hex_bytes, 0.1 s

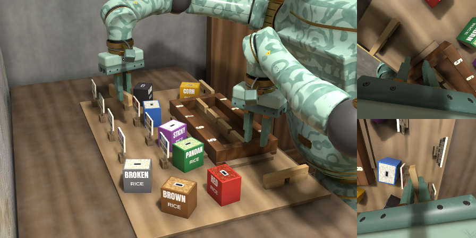R -152 436 1092, 0 100 0, -81 0 -58, 11. L 172 459 878, -1 100 1, -81 -1 59, 28. Base. Camera 541, 0 42 91, 100 1 0

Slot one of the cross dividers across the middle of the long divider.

8487AB7E67FB8028E0FFF84377B80780B7FA8DFBDE800800800
